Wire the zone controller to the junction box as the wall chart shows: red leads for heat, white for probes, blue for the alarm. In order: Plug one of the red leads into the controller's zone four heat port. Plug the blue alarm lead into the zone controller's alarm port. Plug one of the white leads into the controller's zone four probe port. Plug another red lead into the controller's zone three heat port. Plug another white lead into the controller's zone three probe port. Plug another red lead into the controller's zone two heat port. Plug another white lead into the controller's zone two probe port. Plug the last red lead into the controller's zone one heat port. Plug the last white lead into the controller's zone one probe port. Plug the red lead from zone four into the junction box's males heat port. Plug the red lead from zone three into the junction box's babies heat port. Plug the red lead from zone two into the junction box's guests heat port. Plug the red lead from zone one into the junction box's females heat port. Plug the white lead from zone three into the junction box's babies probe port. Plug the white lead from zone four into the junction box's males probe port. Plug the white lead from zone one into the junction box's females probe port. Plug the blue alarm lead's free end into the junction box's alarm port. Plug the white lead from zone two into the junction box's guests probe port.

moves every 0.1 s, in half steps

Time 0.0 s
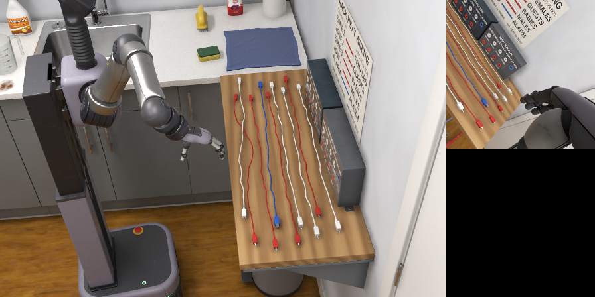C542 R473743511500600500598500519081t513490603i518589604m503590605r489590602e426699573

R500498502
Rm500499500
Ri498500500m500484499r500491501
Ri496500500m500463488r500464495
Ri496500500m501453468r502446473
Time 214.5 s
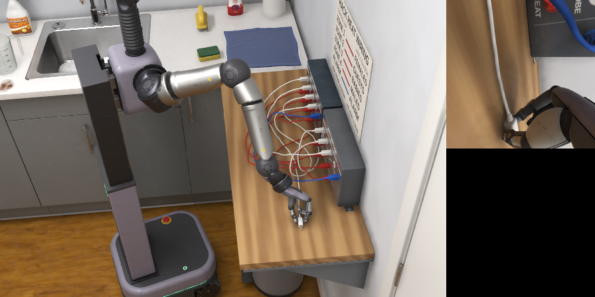C542 R543827523500582443600500500004t513527605i513550606m506537562r492534555e497732587

Rt501508497i502490496m500500498r500500499
Rt502515495i503484493m500500497r500500497
R498496502t502517494i503483493
R499478504500496500500t502517494i503483493m500500497
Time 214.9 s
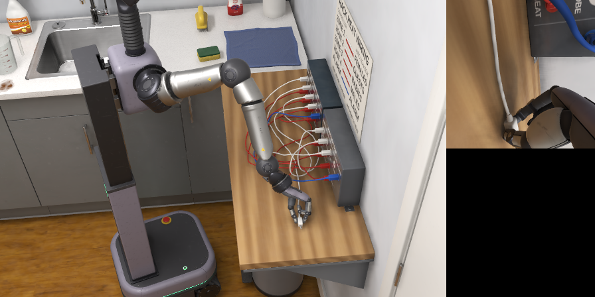C542 R543827523500582443600500500003t513528604i514549605m506537560r492534553e497732587

R497454507500488500500r500500498
R498432509500472500500m500500497r500500498
R494424512500456500500r500500498
R493428516500446500500
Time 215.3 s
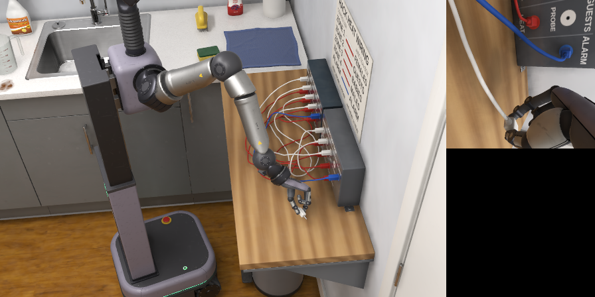C542 R543816525510582444598500518001t510529604i519548606m506537556r492534550e491722583

R495436522500442500500t506516494i497483492m500500498r500500498
R496444528500442500500e432456442
R499450533500442500500t508515495m500500498r500501498e443468455
R501458539500440500500i495482492m500500498e461480472
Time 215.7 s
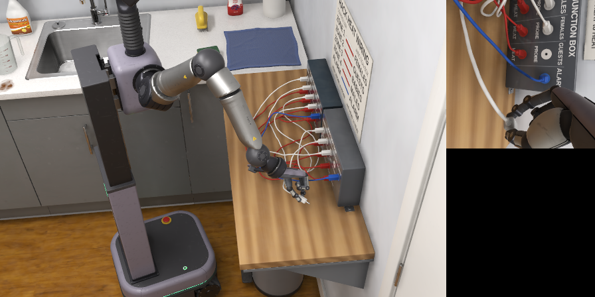C542 R543808529527582449588500547000t511530603i522547605m506537555r492534548e479713573

R501468543500440500500t509515494i495482491m500501498
R502476547500440500500
R503484551500442500500t509516494i499482492r500501499
R506488552500442502500t505517494i501485494
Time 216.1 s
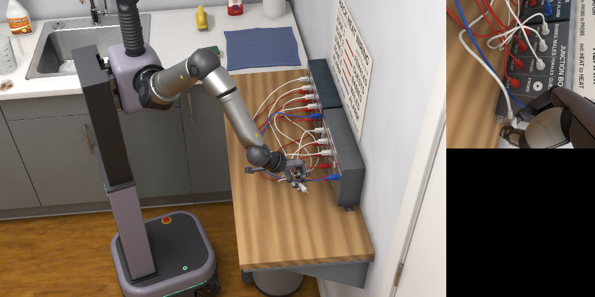C542 R545803538545582464563500578003t519527604i513547605m506538553r492535547e476712571

R506492552500442502500
R508496554500440500500t498517494i503486495r499501500
R510498553502440500500
R515498556502440500500t496516494i503484493e519524494
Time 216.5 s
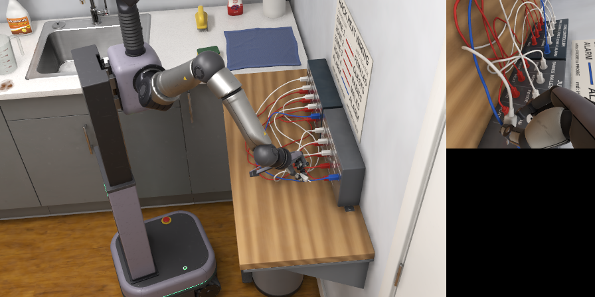C542 R547802547555582482531500595003t519529604i515550606m506538553r491536547e479714571

R521498557500442500500e523528495
R539498553500444500500
R558500546500450500500
R567504532500466500500
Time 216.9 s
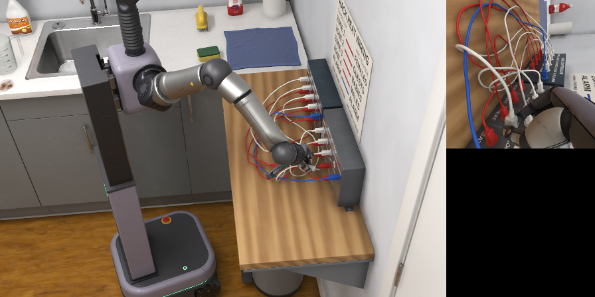C542 R554802557557582500499500600002t517529604i513549606m506538553r491536547e484721571

R566506520500482500500
R545502510t498515495i503482493
hold
hold
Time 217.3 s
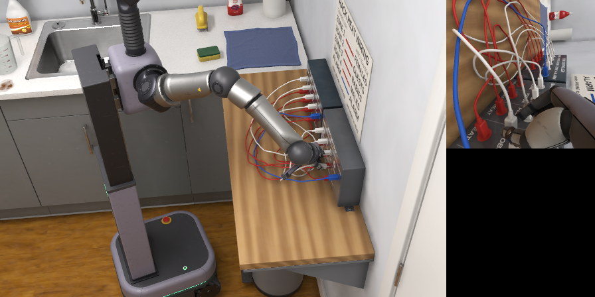C542 R562803558557582503494500600003t516528604i513549606m506538553r491536547e490728572

hold
R498498502
hold
hold
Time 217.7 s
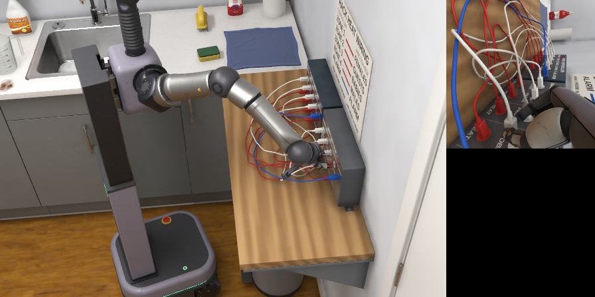C542 R562803558557582503494500600003t515528604i513549606m506538553r491536547e490728572

R498498502501490496500
R500498502500482492500
R506498501500482492500
R511498502
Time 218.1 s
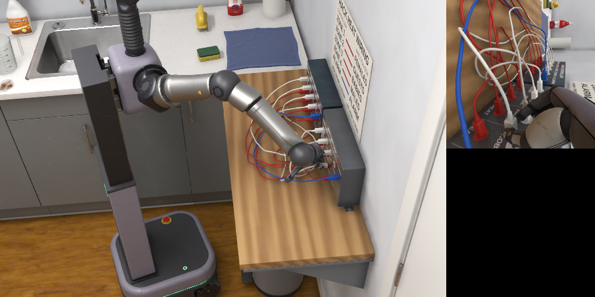C542 R562803559559580508487500599003t515528604i513549606m506538553r491536547e490730570

R515498503
R515498505
R513498503
R513498503
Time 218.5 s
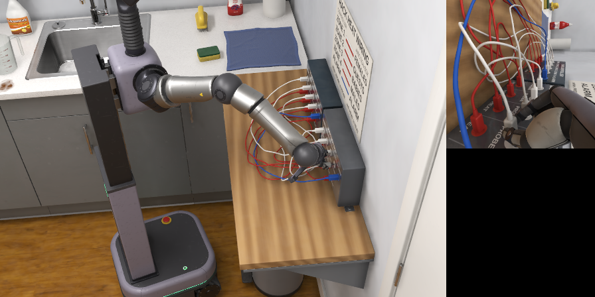C542 R565803559560580509485500599003t515528604i513549606m506538553r491536547e491733570

hold
Rt499517494
hold
hold
R507500503t500525489i505475487
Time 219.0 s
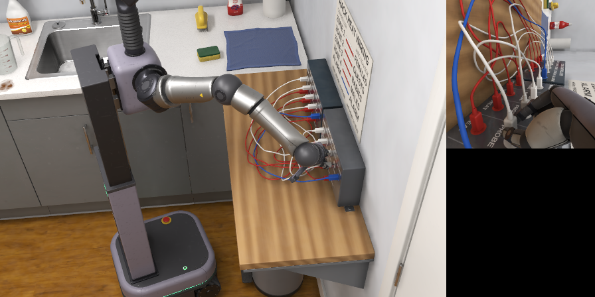C542 R566803559560580509485500599003t515528604i514549606m506538553r491536547e492734570

R511498502498498498500t501532483i507469481
R515500501494494499500i507468480
R519498502491490498500t501532483
R525498503489488498500i507467480
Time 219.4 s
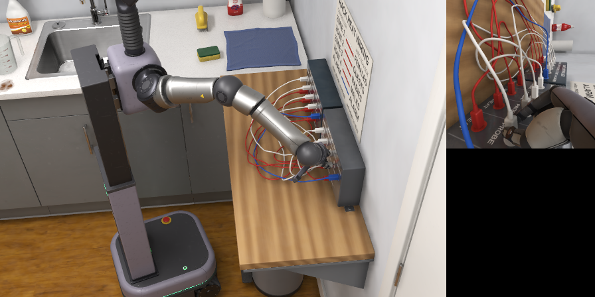C542 R567803559560580509483502598002t515529604i513549605m506538553r491536547e493736571

R530500504491488498500
R532502505493490497500
R532502505495494497500
Rt500531484
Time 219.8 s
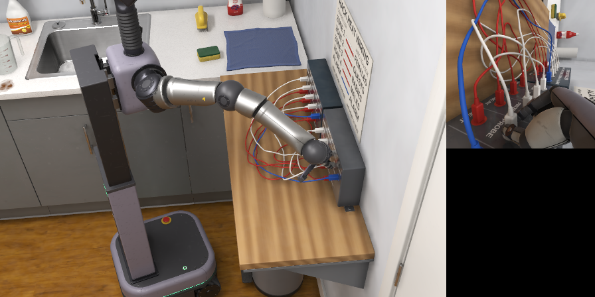C542 R569802559559580509476507597001t518531603i514550606m506538553r491536547e495741571

R524502505498498498500
hold
hold
hold
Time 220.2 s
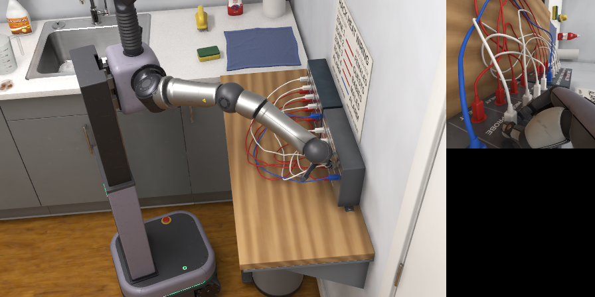C542 R570802558559580509474508596000t521532603i514550606m506538553r491536547e495743571

R513502505503506497500t498522490i505472486
R507500503506512499500t498508498i501490497
R502500502508514500500t500499500i500501500
R498498502510514500500t500498500i500502500
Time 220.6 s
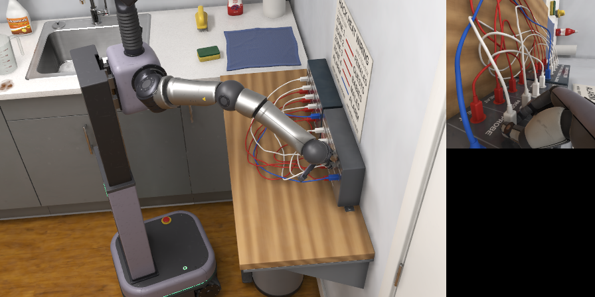C542 R570802558560580509479505598002t521531604i513552606m506538553r491536547e494740571

R494498501508512500500t499497500i500503500
R486492501506510501500t499497500i499503500
R469472501t495490500i499508499m500499504r500499504e478456493
R449450499t494494501i499503499m500499503
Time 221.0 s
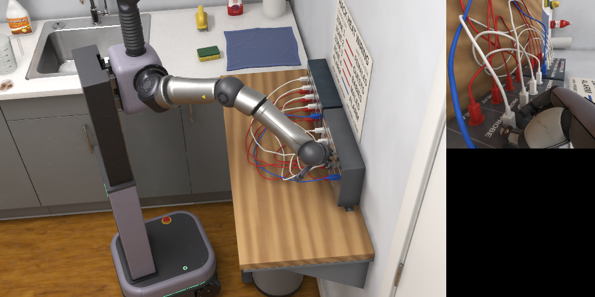C542 R568801558560580509485501599008t520526604i513556606m506538553r491536548e492735570

R415436496t494488501i500509499m500499507r500499504
R384432495t496483501i500515500m500499506r501499504
R361434494t497482500i500517500m500500505r501499504
R356440496m500500503
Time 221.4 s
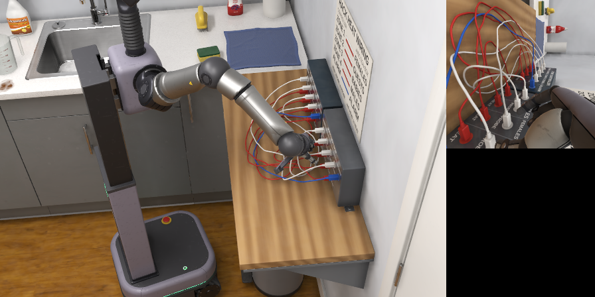C542 R551790557560579508485501599032t514509605i512571606m506536561r492534553e481717571

R366450495e442424535
R388460496r500500501e467448546
R428474498e490472539
hold
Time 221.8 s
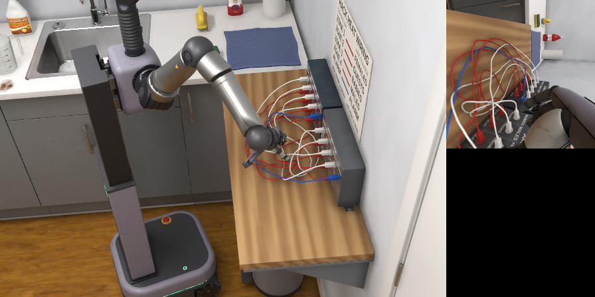C542 R531783556560579508486501599041t513503604i512576605m506536562r492534555e473705578

hold
hold
hold
R498498502500500500500
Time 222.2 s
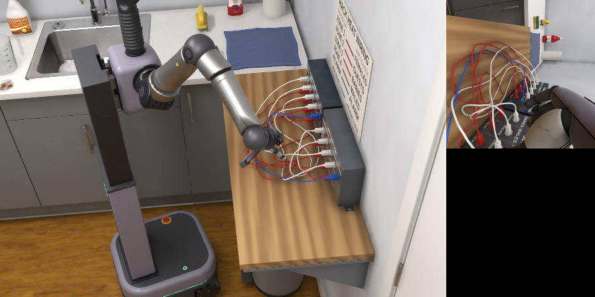C542 R530783556560580509485500599041t513502604i512576605m506536562r492534555e473705579

hold
hold
hold
hold
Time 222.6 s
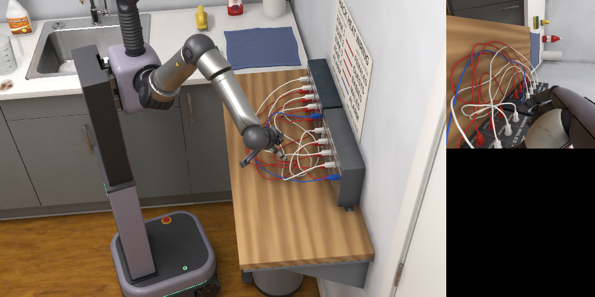C542 R530783556560580509485500599041t513502604i512576605m506536562r492534555e473705579

hold
hold
hold
hold
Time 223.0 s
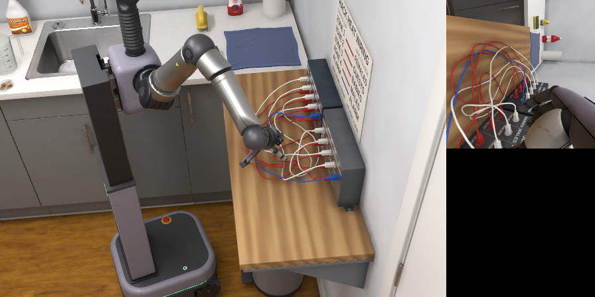C542 R530783556560580509485500599041t513502604i512576605m506536562r492534555e473705579

done
